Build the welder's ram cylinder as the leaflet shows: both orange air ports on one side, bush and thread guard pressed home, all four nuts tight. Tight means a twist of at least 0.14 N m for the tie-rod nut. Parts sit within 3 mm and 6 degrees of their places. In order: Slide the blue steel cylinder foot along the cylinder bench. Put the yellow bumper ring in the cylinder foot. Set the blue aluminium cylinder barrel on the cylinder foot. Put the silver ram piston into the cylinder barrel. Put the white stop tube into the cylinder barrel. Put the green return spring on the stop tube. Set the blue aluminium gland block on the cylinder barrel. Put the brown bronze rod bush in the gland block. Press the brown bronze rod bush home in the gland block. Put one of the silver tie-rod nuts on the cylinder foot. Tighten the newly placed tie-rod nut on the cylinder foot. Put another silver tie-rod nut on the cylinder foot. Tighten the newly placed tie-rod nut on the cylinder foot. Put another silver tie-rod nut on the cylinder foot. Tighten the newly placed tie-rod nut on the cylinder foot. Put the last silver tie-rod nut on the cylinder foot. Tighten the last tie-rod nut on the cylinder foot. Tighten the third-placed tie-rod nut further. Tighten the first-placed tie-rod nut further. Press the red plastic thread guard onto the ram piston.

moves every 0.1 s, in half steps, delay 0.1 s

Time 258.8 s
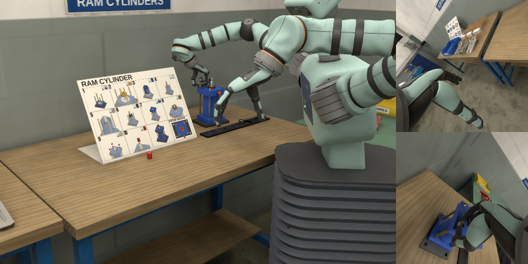C519 R504604697500600500582500557007t515524590i515551592m506537557e557539682 L523567463500600500596500527081t513510603i518411604m503410605e618527451

R502496502500398500500t500498500i499505500m500500503
R502496502500398500500m500500504
R502498502500398500500t500501500m500500504
R502498502498400502500
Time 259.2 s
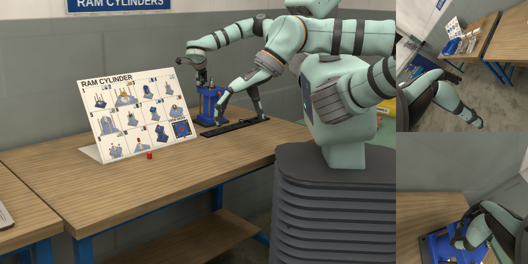C519 R504604697501600500518500598012t515522590i514557592m506537560e571537689 L523567463500600500596500527081t513510603i518411604m503410605e618527451

R500496502498400502500m500500502
R502498502500400500500
R502498502500406500500
R502496502498420502500
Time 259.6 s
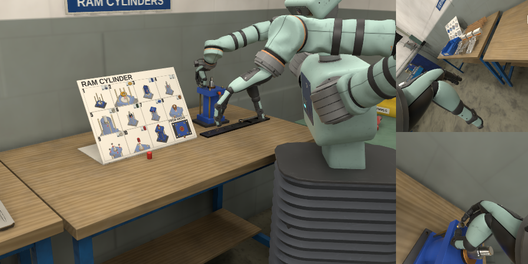C519 R504604697501600501444500583011t515523590i514557592m506537562e589542696 L523567463500600500596500527081t513510603i518411604m503410605e618527451

R503496504498454502500
hold
hold
R500498500
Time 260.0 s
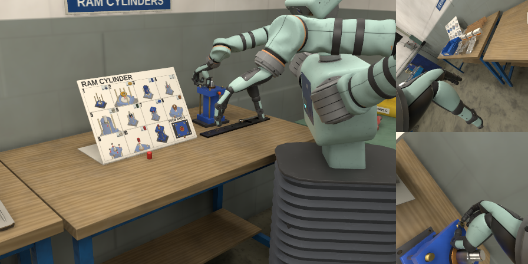C519 R504604697500600500423500563011t515523590i514557592m506537562e594544697 L523567463500600500596500527081t513510603i518411604m503410605e618527451

Rt500502500i500497499
R502496500500510500500t500504500i501494499
R504496499500518500500i501495500
R502498500498514500500t500503500i501495500
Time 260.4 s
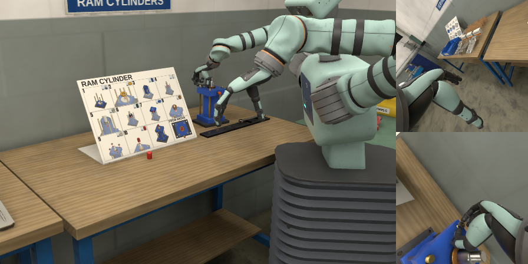C519 R504604697500600500426500567008t515525590i515553591m506537562e592543697 L523567463500600500596500527081t513510603i518411604m503410605e618527451

R502498500500512500500t500502500
R502496500500536500500t500502500i500498500
R502496498500564500500t500502500i499500500e448480487
R502498498500584500500t500501499i500496498
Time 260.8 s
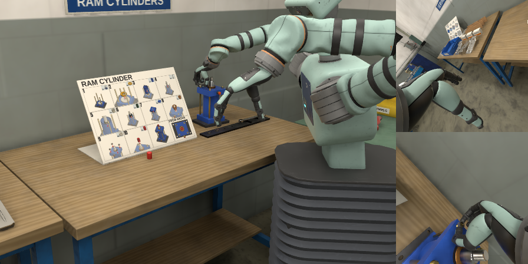C519 R504604697500600499443501582004t514527590i515551592m506537562e586541695 L523567463500600500596500527081t513510603i518411604m503410605e618527451

R502496498502596500500t501507496i502490495m500500498
R502496498502598498500t502513493i503486492m500500497
R502498498500598498500t502511494i502489494e414482459
R501496496500600500500t502510495i502491495m500500497
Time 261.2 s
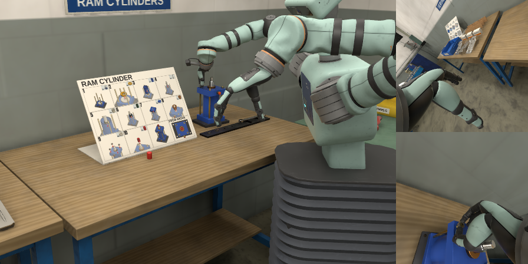C519 R504605697500600499511501599002t514528590i516548590m506537560e569537688 L523567463500600500596500527081t513510603i518411604m503410605e618527451

R502494498502600500500t502508497i501493497m500500497
R502496498502598498500t502505498i501495498
R500496498500598500500t502502499i499498500m500500497
R500498498500590500500i500499500
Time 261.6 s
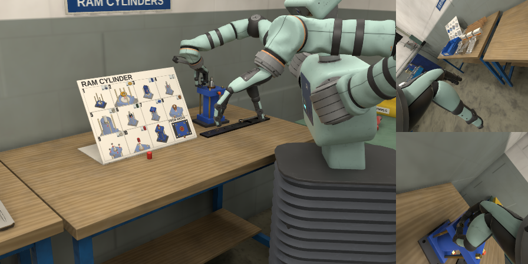C519 R504604696500600500576500565002t514527590i516548591m506537557e555539681 L523567463500600500596500527081t513510603i518411604m503410605e618527451

R500498498500576500500t501501500
R500498500500546500500m500500501
R502498500t500501500i500498499m500500503
R502498500500502500500i500498499
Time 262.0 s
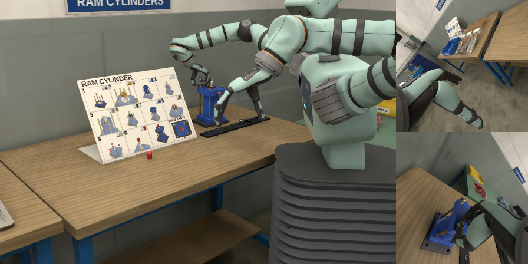C519 R504604696500600500597500524004t515527591i515549592m506537556e551542679 L523567463500600500596500527081t513510603i518411604m503410605e618527451

Rm500500503
Rm500500501
Rt500501500i500499500m500500499
R502496500500492500500t500499500i500501500
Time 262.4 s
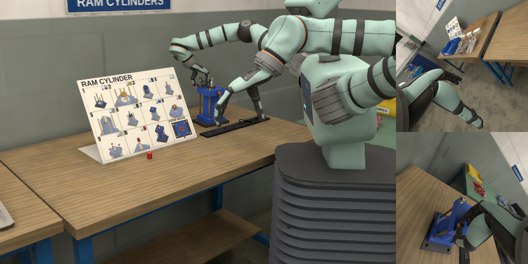C519 R504604696500600500597500524004t514527591i515550592m506537558e550542678 L523567463500600500596500527081t513510603i518411604m503410605e618527451

R502496502500464500500t500498500
R504498501500432500500t500497500i500502500
R504498501500412500500t500497500i500503500
R504496501500402500500t500496500i499506500m500500501
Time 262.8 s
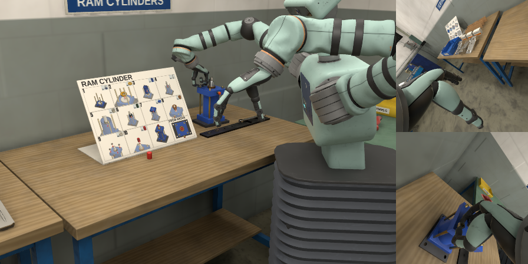C519 R504605697500600500577500564007t514524591i515552592m506537557e556538681 L523567463500600500596500527081t513510603i518411604m503410605e618527452

R504496501500398500500t500498500m500500503
R502498502500398500500m500500504
R502498502498398500500i500501499
R502496502498398500500m500500502
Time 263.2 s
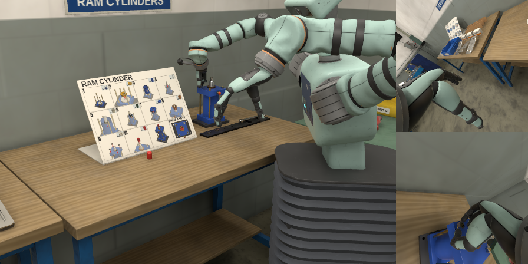C519 R504605697500600500508500600012t514522591i514557592m506536561e571536689 L523567463500600500596500527081t513510603i518411604m503410605e618527451

R500496502498400502500
R500498502498402502500
R502498502500408500500m500500501
R502498502500420502500
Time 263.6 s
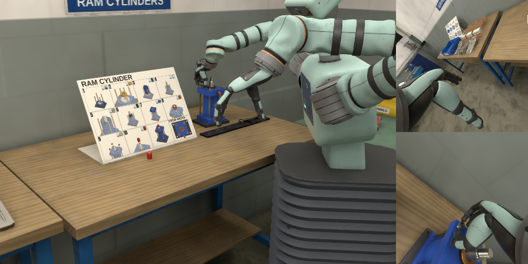C519 R503604697501600500438500578012t514522591i514556591m506536562e589542696 L523567463500600500596500527081t513510603i518411604m503410605e618527451

R502496502498452502500
hold
hold
hold
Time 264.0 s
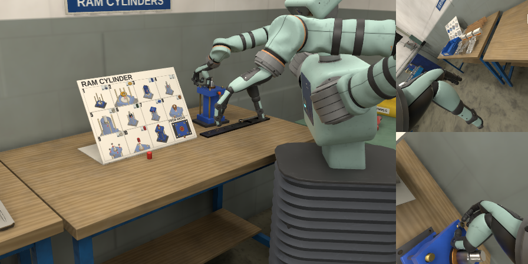C519 R503604697500600500422500563012t514522591i514556591m506536562e594544697 L523567463500600500596500527081t513510603i518411604m503410605e618527451

R502498502500492500500t500503500i500498500
R502498502500484500500t501505500i501495500
hold
R502498500500504500500i500495501
